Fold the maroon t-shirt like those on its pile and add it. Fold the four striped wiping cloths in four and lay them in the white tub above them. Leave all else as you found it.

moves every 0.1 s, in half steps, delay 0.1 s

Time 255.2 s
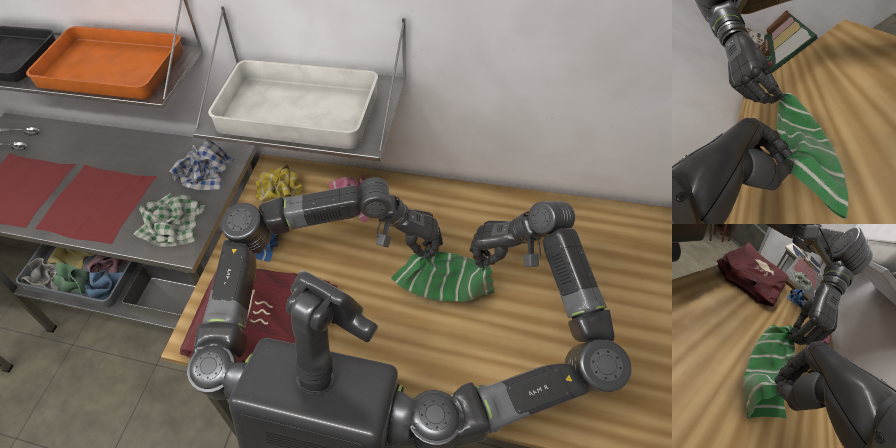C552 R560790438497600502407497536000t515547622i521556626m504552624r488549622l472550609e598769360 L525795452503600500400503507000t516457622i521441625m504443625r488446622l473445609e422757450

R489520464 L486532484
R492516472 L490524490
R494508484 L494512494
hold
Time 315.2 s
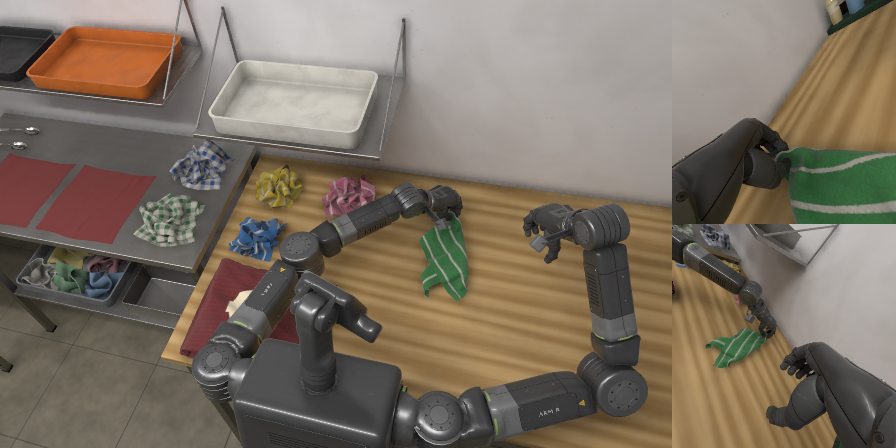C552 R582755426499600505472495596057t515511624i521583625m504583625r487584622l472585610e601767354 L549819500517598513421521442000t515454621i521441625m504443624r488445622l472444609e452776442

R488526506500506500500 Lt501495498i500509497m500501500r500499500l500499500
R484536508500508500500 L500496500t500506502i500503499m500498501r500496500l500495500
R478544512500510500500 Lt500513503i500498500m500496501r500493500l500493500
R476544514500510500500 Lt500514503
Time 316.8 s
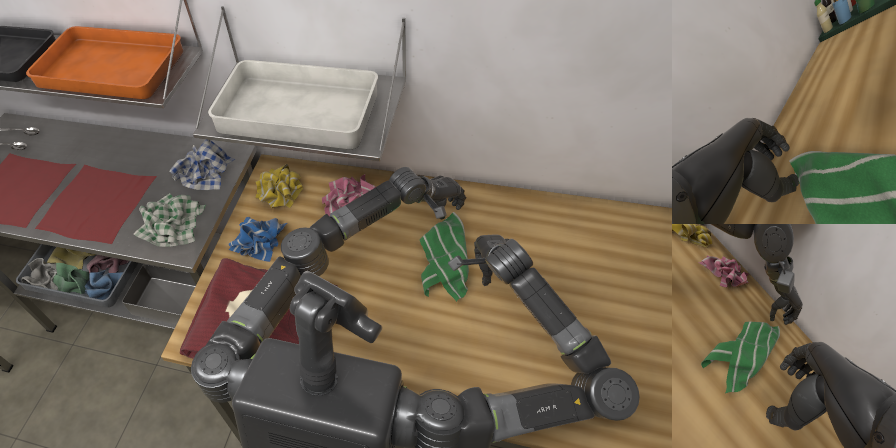C552 R557796440500600505503495600057t515511624i521583625m504583625r487584622l472585610e600780356 L547808498512599507415514449038t515480624i521427625m504427625r488426622l472424609e455771441

R464554523500510500500 L476498478498518506500t500506500i500494500m500494500r500494500l500495500
R464554523500510500500 L472502474498520506500t500502500i500498500m500498500r500498500l500498500e470496516
R466552526500510500500 L466504468496520508500t500506500i500494500m500494500r500494500l500494500e464496517
R470550524500510498500 L462506465496520508500t500502500i500498500m500498500r500498500l500498500e460502519
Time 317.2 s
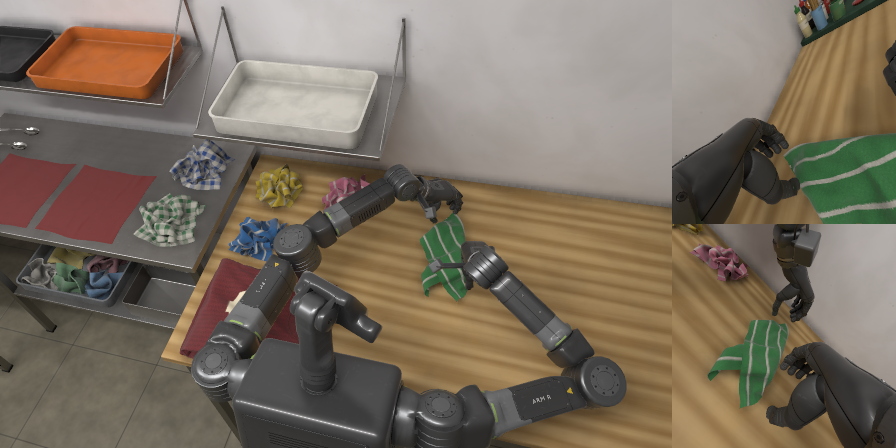C552 R550807445500600505510495599057t515511624i521583625m504583625r487584622l472585610e598786363 L542809493508600504409509460048t515484624i521422625m504422625r488421622l473419609e448770444

R476540520500508498500 L466510468496518506500t500505500i500495500m500495500r500495500l500495500e464510517
R484528516502506500500 L472510476498514504500e474508512
R490512508502504500500 Lm500498500
R496504502 L492498492
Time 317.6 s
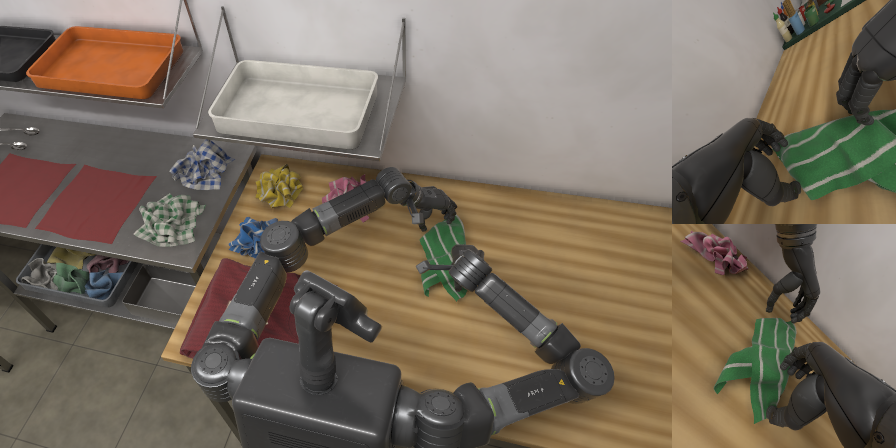C552 R547814449501600505515495599057t515511624i521583625m504583625r487584622l472585610e596789367 L537811488505600502405505469057t514489624i521418625m504417625r488417622l472414609e442771447

hold
hold
L498498500
hold
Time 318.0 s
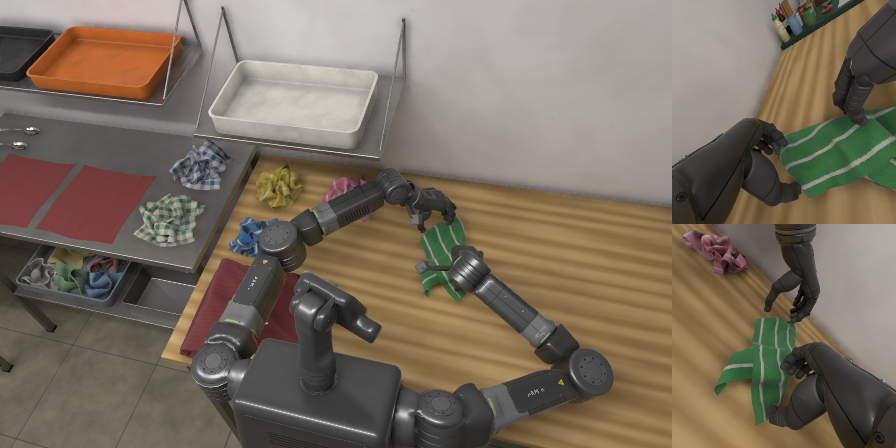C552 R547814449501600505515495599057t515511624i521583625m504583625r487584622l472585610e596789367 L537811488505600502405505469057t514489624i521417625m504417625r488417622l472414609e441771447

hold
R496494498
hold
hold
hold
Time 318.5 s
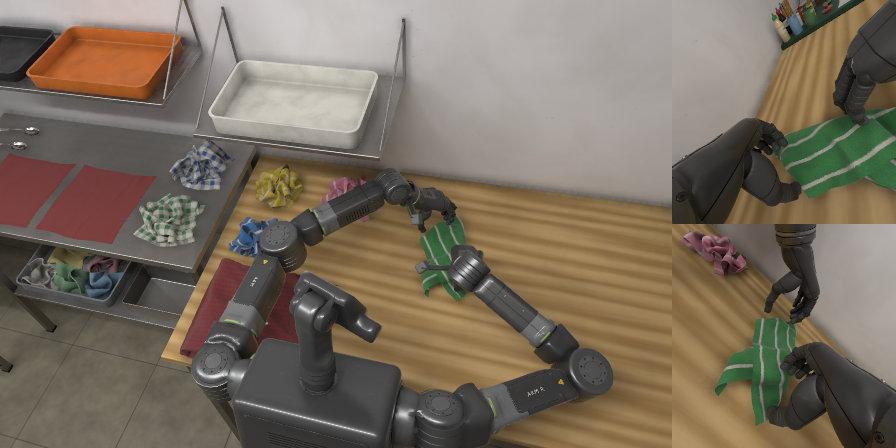C552 R547814448501600505515495599057t515511624i521583625m504583625r487584622l472585610e595789367 L537811488505600502405505469057t514489624i521417625m504417625r488417622l472414609e442771447

R498512500498498500500 L500518500500502500500
R496524500 L502536500500504502500
R496532500498498500500 L502548500498504502500
R496526500498498500500 L502540500498504502500
R496524498 L500532498500502502500
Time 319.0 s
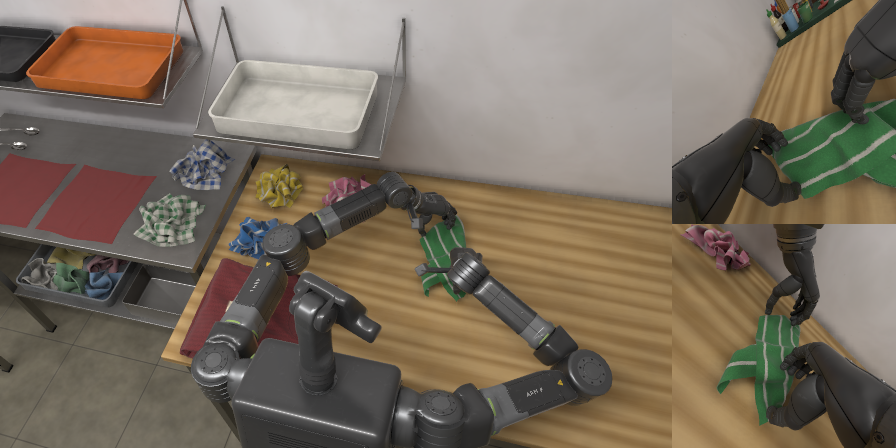C552 R546819449501600504514496599057t515511624i521583625m504583625r487584622l472585610e595791366 L538818488504600501404504471057t514489624i521417625m504417625r488417622l472414609e444776446

R496518498 L498524498500502502500
R498516498 L498518498
R498514500498500500500t500502500i500498500m500498500r500498500l500499500 L498514498t501498500i500502500m500502500r500502500l500502500
R498508502t500507500i499497500r500494500l500494500 L500508498t501495500i500503500m500501500r500506500l500507500
